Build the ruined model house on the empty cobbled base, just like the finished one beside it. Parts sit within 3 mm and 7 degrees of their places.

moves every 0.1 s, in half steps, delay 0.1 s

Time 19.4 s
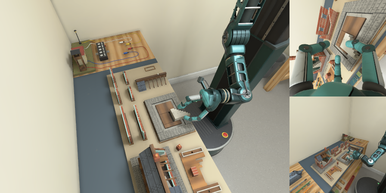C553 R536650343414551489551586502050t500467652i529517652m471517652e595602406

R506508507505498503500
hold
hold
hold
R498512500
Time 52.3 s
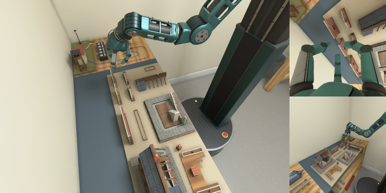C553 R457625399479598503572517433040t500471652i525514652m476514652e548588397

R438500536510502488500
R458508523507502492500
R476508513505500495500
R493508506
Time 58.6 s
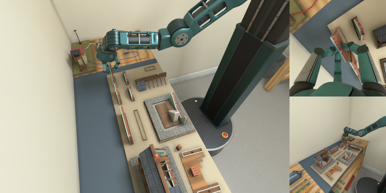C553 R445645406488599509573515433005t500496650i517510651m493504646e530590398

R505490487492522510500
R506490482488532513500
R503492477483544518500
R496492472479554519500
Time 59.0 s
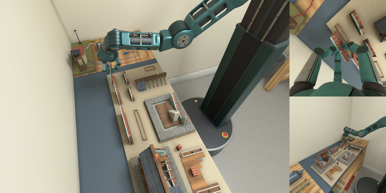C553 R446643403483598506561515423005t500496650i517510651m493504646e532592397

R491492469477558519500
R490492471477562517500
R490496471475564516500
R488494472472562514500
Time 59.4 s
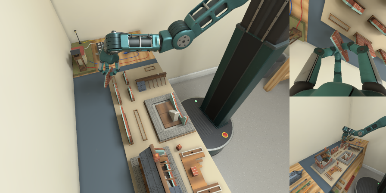C553 R444642397470596500523507403005t500496650i517510651m493504646e530590393

R490496471470562512500
R492496471470562511500
R494494471469562509500
R494494471467560509500
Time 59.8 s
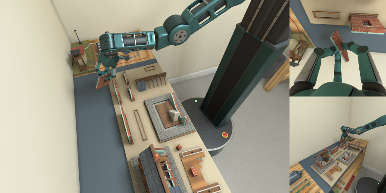C553 R442641391461592496478486403005t500496650i517510651m493504646e525582391

R496494470465560507500
R498492470464560505500
R502490471464560504500
R504490471464560502500
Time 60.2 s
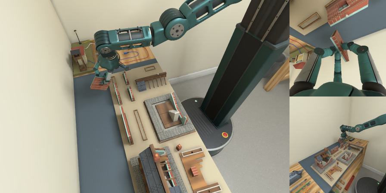C553 R441640384453588493441463428005t500496650i517510651m493504646e521576390

R508490470463560500500
R510488469463558498500
R516486468463558498500
R518486468462558496500
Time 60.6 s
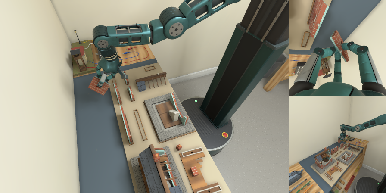C553 R442638378450586491419449471005t500496650i517510651m493504646e521576391

R522486469462558494500
R526484470461558492500
R530486469463558491500
R534486468463558489500
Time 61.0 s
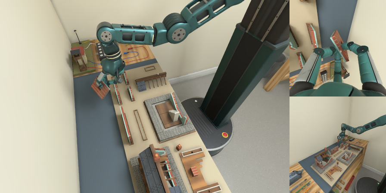C553 R447635371449586490415452522005t500496650i517510651m493504646e525583393

R539486471465558489500
R543486472465560487500
R550488475466560485500
R554490476468560484500
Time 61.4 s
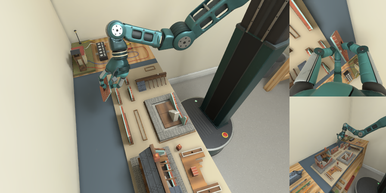C553 R455632365452587489431470566005t500496650i517510651m493504646e533593395

R559494479470560482500
R564496484470560482500
R571498489471560480500
R578502494475562479500
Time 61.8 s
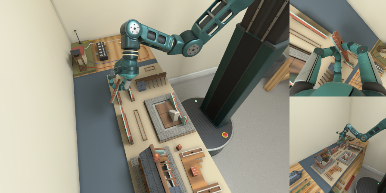C553 R467630360458590489465495593005t500496650i517510652m493504646e544603396

R585508498477562476500
R593516503479562476500
R598522508482562475500
R601528512486560474500
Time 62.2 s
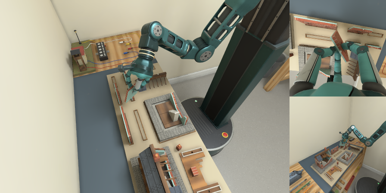C553 R485632360469594489510514598005t500496650i517510652m493504646e560613398

R599536512490556473500
R590542512493550475500
R573544507498542480500
R554542503501532485500
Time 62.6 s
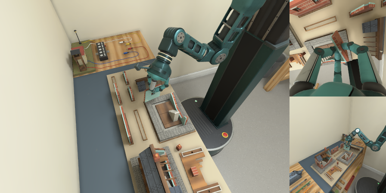C553 R506639362483598492551516585005t500496650i517510652m493504646e578619401

R533534499502520489500
R518522500503510493500
R506510501502504498500
R502504500
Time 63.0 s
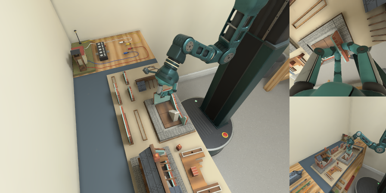C553 R514646363490599495565511575005t500496650i517510652m493504646e586620403

hold
hold
R504500499502500500500
R506502499
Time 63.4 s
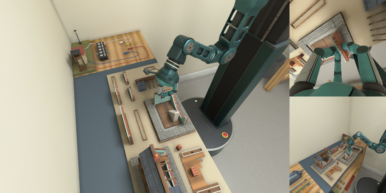C553 R515647363490599495566511574005t500496650i517510652m493504646e586620403

R504504501502500500500
R502506502
R500510500
R500512500
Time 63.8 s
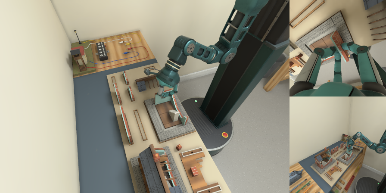C553 R515648363490599496566509575005t500496650i517510652m493504646e587620403

R500510500
R500508500
hold
R500502500
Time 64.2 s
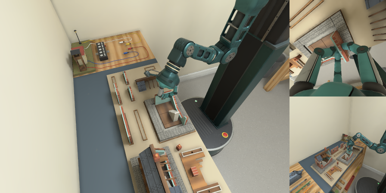C553 R515650363490599496566509575005t500496650i517510651m493504646e588620404

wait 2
Rt500511494i484490492m508495495
Rt500501500i499500500m501500500
Rt500499500i501500500m499500500
Rt500498500i501500500m499501500
Rt500498499i501500499m499501499
Rt500498499i501501499m498501499
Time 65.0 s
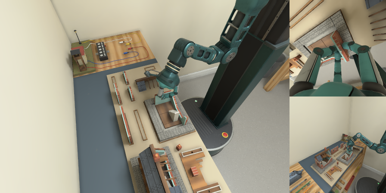C553 R516650363490599496566509575010t500493651i520511652m491505647e588620404

Rt500485501i507504500m490506503
Rt500479501i511506500m486508505
R500500500t500482501i508505500m487507505
Rt500492501i503501501m493504504
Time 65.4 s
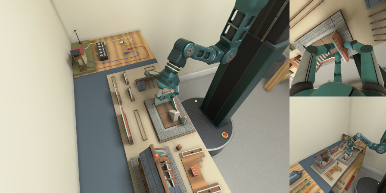C553 R515650363490599496566509575034t500477652i527516652m482511650e588620404

Ri498499501
Ri496498500
Ri495497500
hold
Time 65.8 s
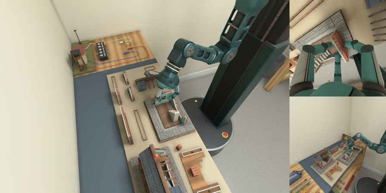C553 R515650363490599496566509575040t500473653i527515653m477513652e588620404

hold
hold
R500492500
R500482500t500499500i501500500m498501500
R498466500
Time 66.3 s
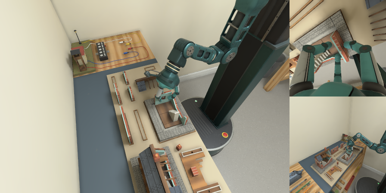C553 R515650363490599496566509575037t500473653i524514653m477513652e588620404

R496454501
R484456501499498504500
R466464503497494507500
R442476506498488511500
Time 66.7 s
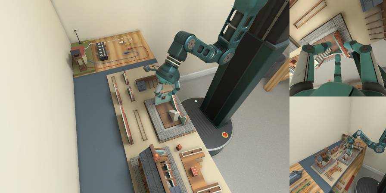C553 R514642363489599496565511575040t500472653i524514653m475514653e584620402

R420486511497484515500
R408498517497480517500
R401504525501478516500
R400508531504476511500
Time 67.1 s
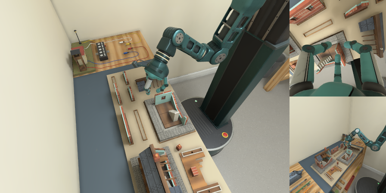C553 R499638365480598492555518581040t500472653i524514653m475514653e575618401

R401508535507474505500
R399506536508474498500
R398502532509476494500
R402504529510478490500
